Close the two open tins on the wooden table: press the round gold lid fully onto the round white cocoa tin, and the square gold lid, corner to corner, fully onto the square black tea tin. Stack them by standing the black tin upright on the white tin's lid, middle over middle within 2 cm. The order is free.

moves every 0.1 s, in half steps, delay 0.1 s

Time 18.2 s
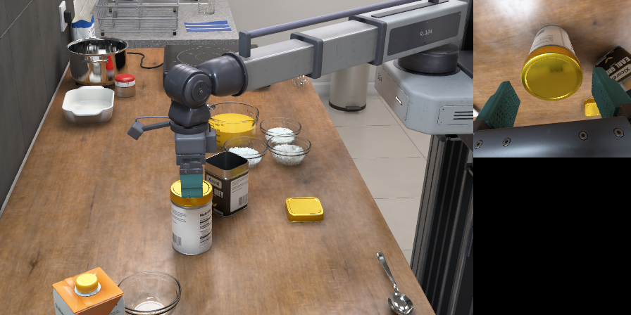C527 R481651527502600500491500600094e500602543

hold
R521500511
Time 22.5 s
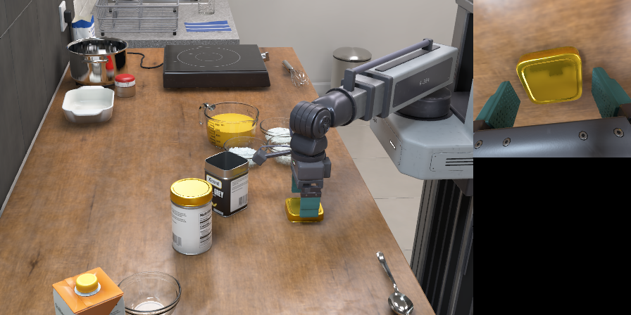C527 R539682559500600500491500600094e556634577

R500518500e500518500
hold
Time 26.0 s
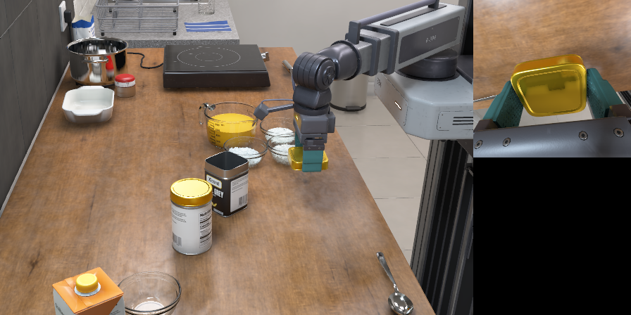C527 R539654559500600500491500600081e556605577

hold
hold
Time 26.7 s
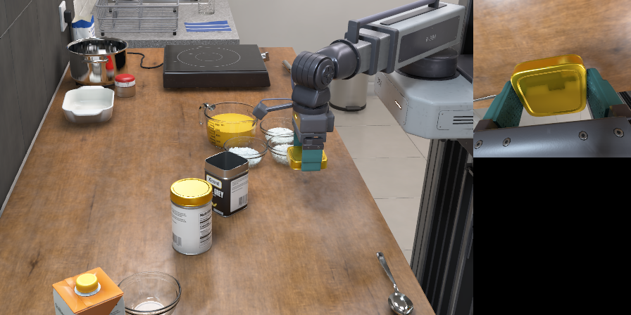C527 R537654559500600500487500599081e553605577

R392500504500450500500
R376500510500442500500
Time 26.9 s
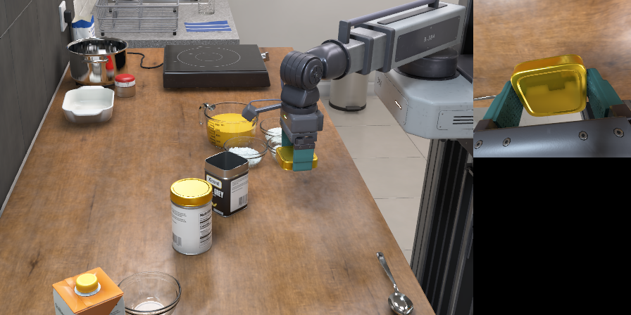C527 R528654559501600500473500596081e543605576

R372500517501440503500
R380500522501442503500
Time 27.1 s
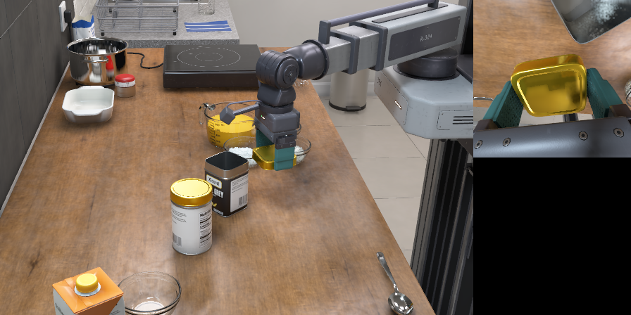C527 R516654560501600500454501589081e532605576

R400500525499452502500
R429500520500468500500
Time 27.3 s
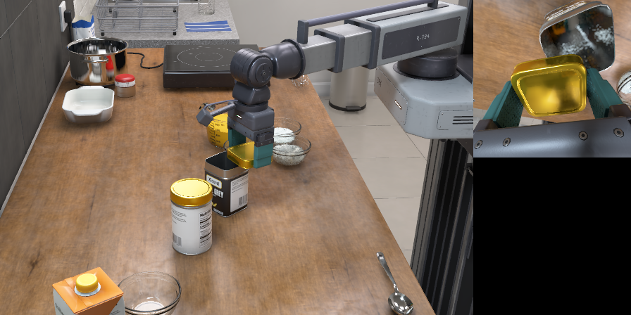C527 R504654563500600500437500578081e522605577

R465500511502484501500
hold
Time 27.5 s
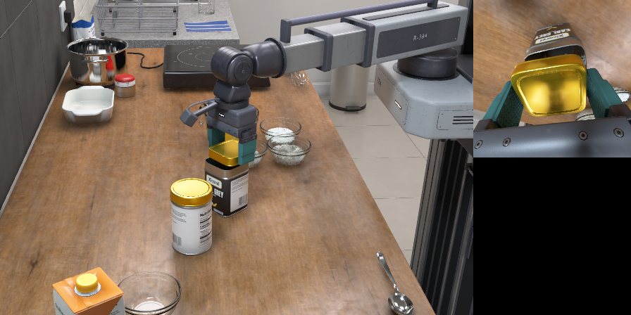C527 R498654564501600500430501572081e518605578

hold
hold
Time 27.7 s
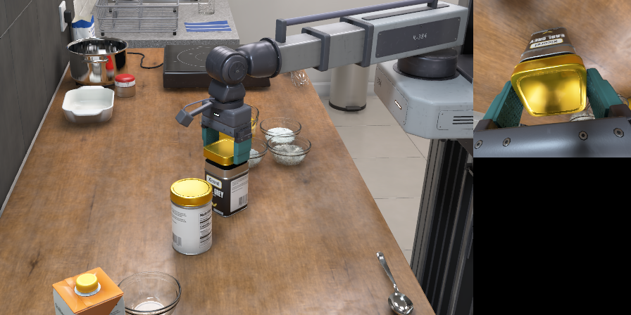C527 R497654565500600500429500571081e518605578

hold
R500504500
R500514500e499514502
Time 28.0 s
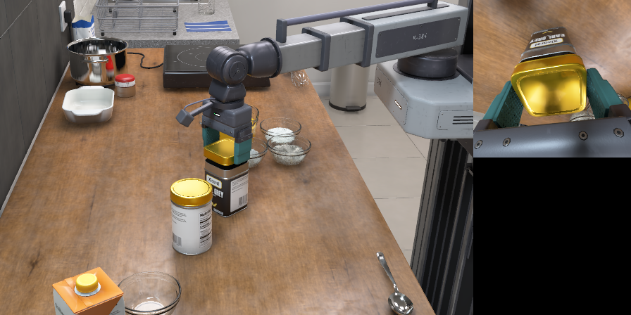C527 R497654565500600500429500571081e518606578

R500524500e499524502
R500522500e500522500
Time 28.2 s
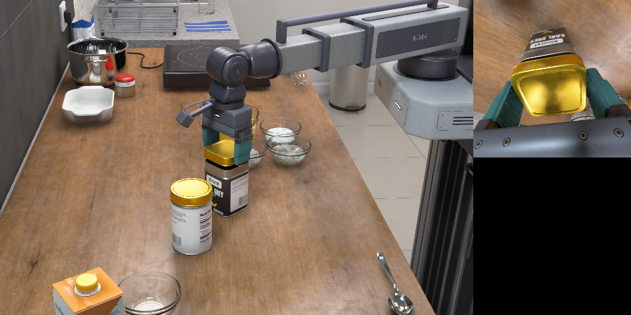C527 R497656565500600500429500571081e518608578

hold
R500502500500500500500
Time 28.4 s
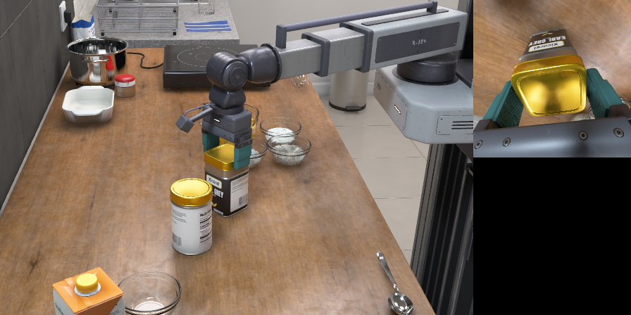C527 R497658565500600500429500571081e518609578

hold
hold
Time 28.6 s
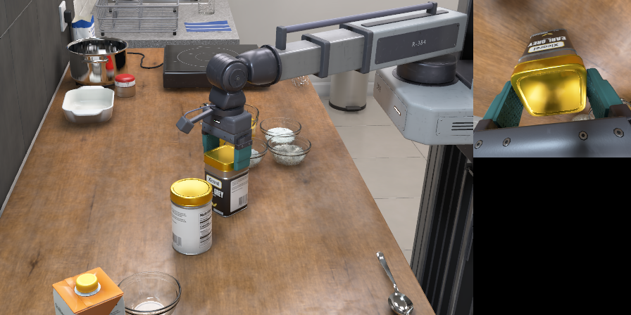C527 R497658565500600500429500571081e518609578

hold
R500508500e500508500
R500520500e500520500
